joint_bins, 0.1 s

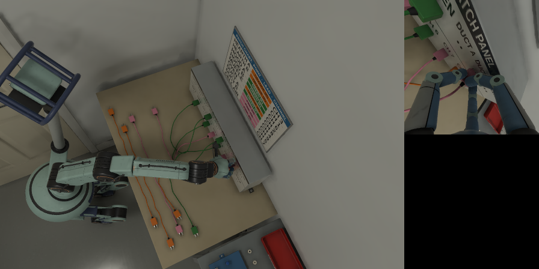R joints 8 24 47 28 58 21, 742 9 163, 63 30 -71, 69 -63 35, 13, tips 0 -18 144, -4 -3 133, -16 12 146. Torso joints 5. Base. Camera 496 -347 1478, 9 35 -93, 100 -4 8

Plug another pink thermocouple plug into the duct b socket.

127 130 125 126 128 130 0 128 128 128 129 128 129 128 128 128 128 128 128 128
